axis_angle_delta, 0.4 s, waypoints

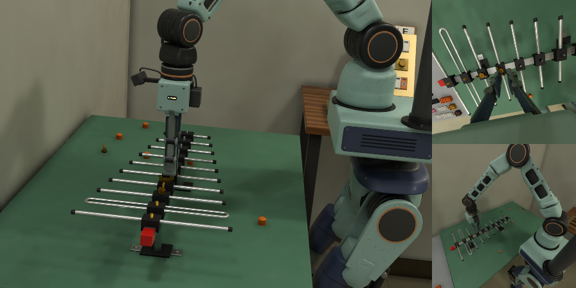R 444 285 155, 1 1 -100, 0 -100 -1, 17. Base. Camera 275 1578 658, 6 -94 -33, -99 -9 8

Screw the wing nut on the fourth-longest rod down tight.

position: 0.6 0.7 -0.1; rotation: -0.24 0.59 -0.77 0.1; gripper: 3.2
base: 0.0 0.0 0.0
